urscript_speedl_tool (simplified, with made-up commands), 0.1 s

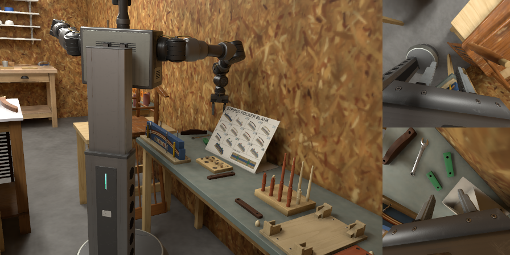R 196 464 2031, 0 100 0, 99 0 -11, 55. L -567 359 2086, 0 100 0, 49 0 87, 48. Base. Camera 667, 1 27 96, 100 -5 0

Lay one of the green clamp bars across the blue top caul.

right: speedl(in_tool([0.010, 0.012, 0.261, -0.02, 0.03, 0.04]), a=5)
right: rq_move(128)
left: speedl(in_tool([0.000, 0.000, 0.000, 0.00, 0.00, 0.00]), a=5)
left: rq_move(144)
set_base([0.000, 0.000, 0.00])
